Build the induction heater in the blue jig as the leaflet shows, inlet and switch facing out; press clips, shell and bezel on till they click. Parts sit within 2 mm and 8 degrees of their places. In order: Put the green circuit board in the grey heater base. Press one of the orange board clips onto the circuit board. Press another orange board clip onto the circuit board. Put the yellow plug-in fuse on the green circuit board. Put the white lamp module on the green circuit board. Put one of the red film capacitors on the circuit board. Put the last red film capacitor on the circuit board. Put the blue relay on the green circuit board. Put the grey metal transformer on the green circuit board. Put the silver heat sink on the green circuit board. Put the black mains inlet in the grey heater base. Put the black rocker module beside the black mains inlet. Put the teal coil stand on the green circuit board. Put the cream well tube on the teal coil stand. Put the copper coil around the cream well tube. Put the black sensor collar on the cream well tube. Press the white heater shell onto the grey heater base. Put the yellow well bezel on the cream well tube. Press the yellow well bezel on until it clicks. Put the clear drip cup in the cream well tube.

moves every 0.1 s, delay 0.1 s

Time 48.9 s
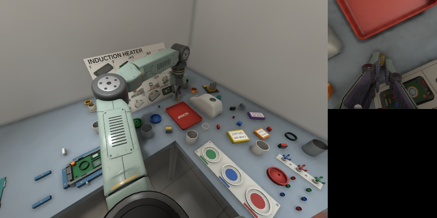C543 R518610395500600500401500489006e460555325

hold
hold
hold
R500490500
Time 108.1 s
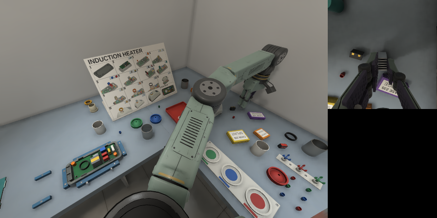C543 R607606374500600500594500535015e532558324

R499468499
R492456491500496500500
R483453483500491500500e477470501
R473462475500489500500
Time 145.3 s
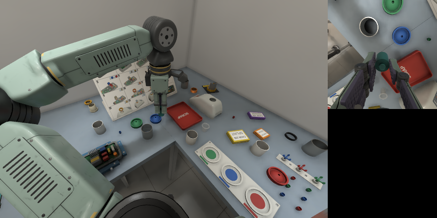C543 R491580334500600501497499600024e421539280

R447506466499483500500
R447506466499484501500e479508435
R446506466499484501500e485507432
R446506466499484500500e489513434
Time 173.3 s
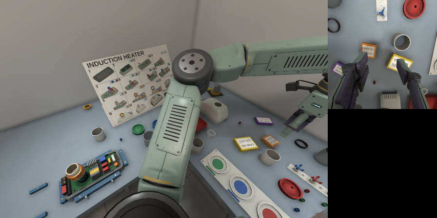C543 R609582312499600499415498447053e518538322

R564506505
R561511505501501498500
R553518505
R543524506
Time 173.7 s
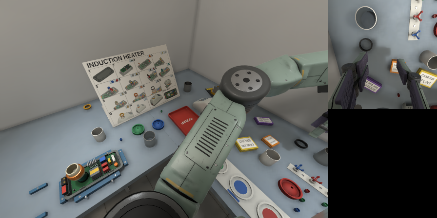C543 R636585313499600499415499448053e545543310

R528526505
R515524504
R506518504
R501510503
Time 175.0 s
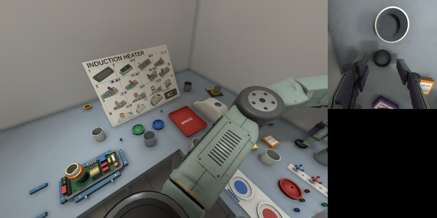C543 R645604317500600500415500448053e556554306

R498516502
R499511501
R500507500
hold
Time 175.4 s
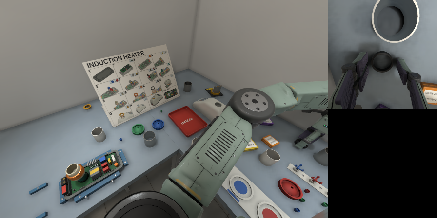C543 R644611318500600500415500448053e554557308

hold
hold
R500500500500500500484
hold
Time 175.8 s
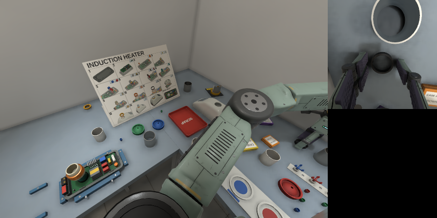C543 R644612318500600500415500448053e554558308

hold
hold
hold
hold
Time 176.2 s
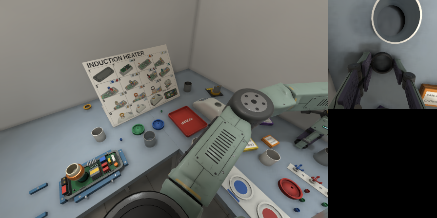C543 R644612318500600500415500448040e554558308

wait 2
R500490499
R499477499
R493461499
R483450499
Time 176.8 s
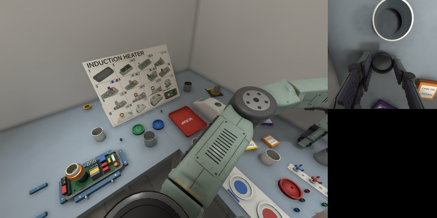C543 R644605318500600500415500448040e554556308

R467452498
R452463498e455477524
R442476498e444483529
R437487498499499501500
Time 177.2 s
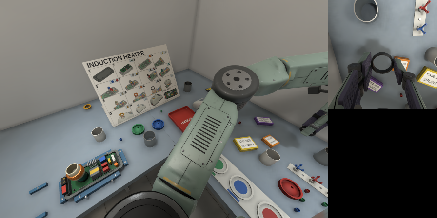C543 R625585317501600501415502448040e535543316

R434494498
R435499499
R434501499
R434501499
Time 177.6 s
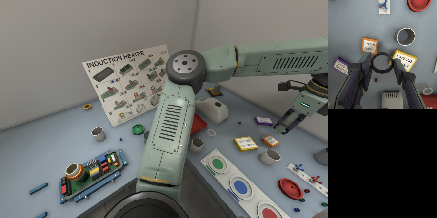C543 R600584316501600501415502447040e514539323

R435500500499499502500e439500504
R434500500e438504501
R435501499e438506496
R434501499e436508491
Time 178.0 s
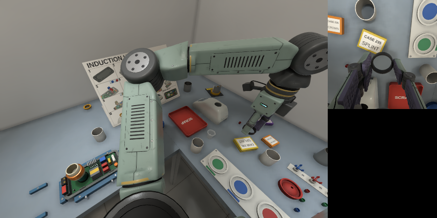C543 R568584316501600501416501446040e479539324

R435500498e438510487
R435500498499499501500e439513483
R435501497e440517479
R434501496e440521474
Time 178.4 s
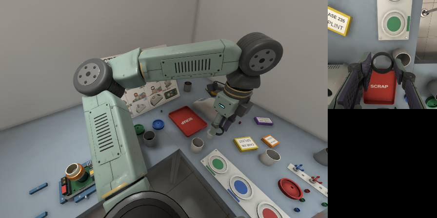C543 R543584315501600501416501446040e459543320

R435501495e440510461
R436500493e442503450
R436500491500499501500e445501440
R435500490e449500430
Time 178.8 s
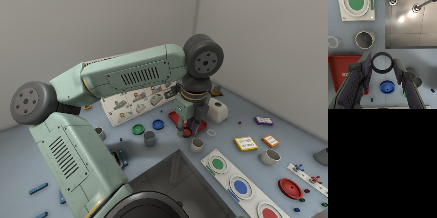C543 R516584312500600500416501445040e432548303

R435500488e455500422
R436500486e464501418
R438500485e475497412
R436500483e484499409
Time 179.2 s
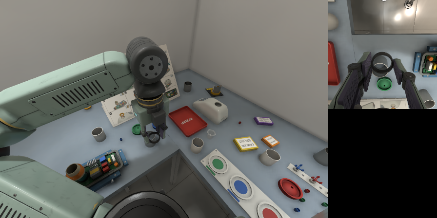C543 R488584307500600501417501445040e413549271

R437500480499499500500e495499410
R439500478e504500414
R441500475e515496418
R441500474e521497424
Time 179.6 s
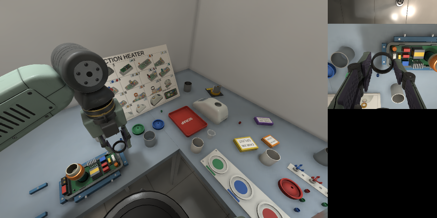C543 R461584298501600500417501444040e409549232

R446501474e522500437
R454502476e523498451
R464502480e518500466
R474502486e514499476
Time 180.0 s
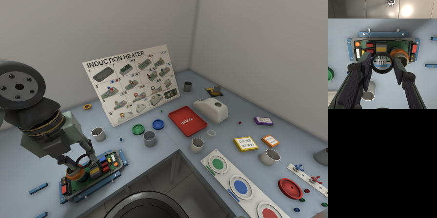C543 R439585287501600500417501444040e419549205

R485503492e512494485
R493502496e509493491
R497501498e505495496
Re501499498
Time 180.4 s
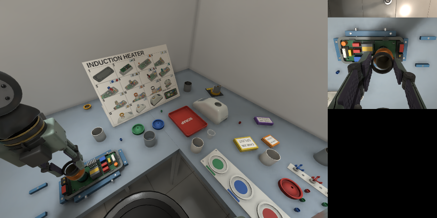C543 R434586284500600500417500444040e424547197

hold
hold
R498501502
R497503503
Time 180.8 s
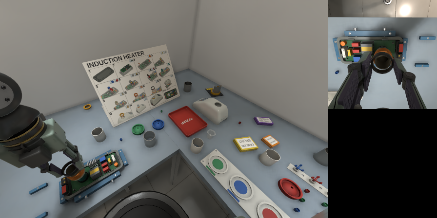C543 R433586284500600500417500444040e424547197

R498504502
R499503501
R500504500
R500505500
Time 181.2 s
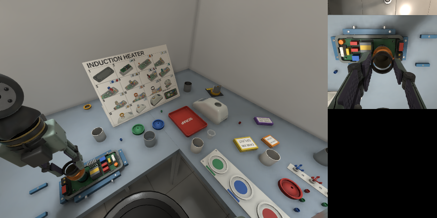C543 R433587285500600500417500444040e423547197

R500506499
R500507499
R500507500
R500505501
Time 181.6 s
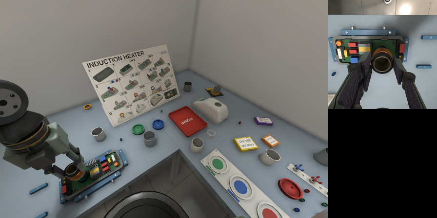C543 R433590284500600500417500444040e423549197

hold
R500501500
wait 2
R500501500500500500510
R500501500500500500507
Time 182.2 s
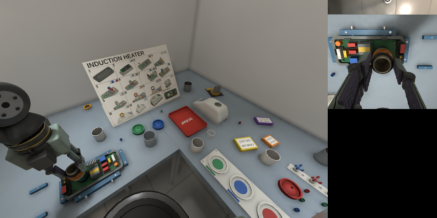C543 R433591285500600500417500444040e423549197

hold
hold
hold
hold
R500489500500500500540
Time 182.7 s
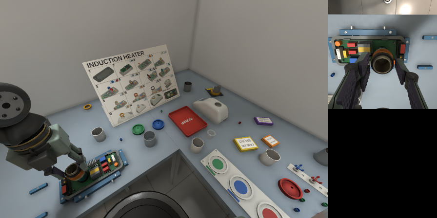C543 R433591285500600500417500444047e423549197

R503480502500500500540
R520480513500500500540
R539485524500500500540e490481532
R550491531500500500535e480489548
